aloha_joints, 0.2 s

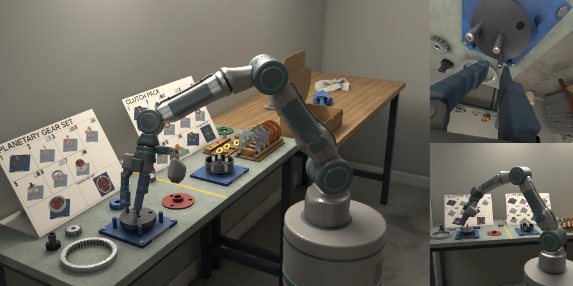R joints -41 27 88 30 52 -71, 448 500 99, -6 47 -88, -99 -12 0, 25. Torso joints 19. Base. Camera -450 1593 838, 46 -81 -36, -87 -49 -2
[-0.724, 0.464, 1.536, 0.520, 0.912, -1.243, 0.28, 0.019, 0.000, 0.000, 0.000]

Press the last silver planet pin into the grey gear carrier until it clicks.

[-0.704, 0.383, 1.538, 0.476, 0.946, -1.124, 0.28, 0.019, 0.000, 0.000, 0.000]
